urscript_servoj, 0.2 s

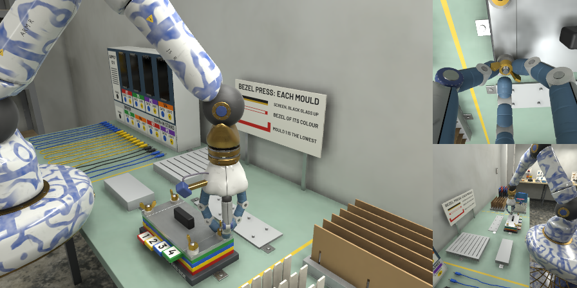R joints 34 35 -4 109 4 37 -101, 414 -267 79, 0 0 -100, 48 88 0, 14, tips 0 -15 146, 16 8 146, -9 5 144. Torso joints 574. Base. Camera 96 -732 473, 51 78 -35, 83 -55 -2
servoj([0.5889, 0.6115, -0.0711, 1.8952, 0.0664, 0.6386, -1.7683])
rq_move(231)
set_thumb([0.000, -0.015, 0.146])
set_index([0.016, 0.008, 0.146])
set_middle([-0.009, 0.005, 0.144])
set_torso([0.574])
set_base([0.000, 0.000, 0.0000])

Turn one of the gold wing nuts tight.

servoj([0.5054, 0.6246, -0.1878, 1.8842, 0.1791, 0.6549, -1.3810])
rq_move(255)
set_thumb([0.000, -0.012, 0.145])
set_index([0.008, 0.005, 0.143])
set_middle([-0.010, 0.005, 0.144])
set_base([0.000, 0.000, -0.0004])
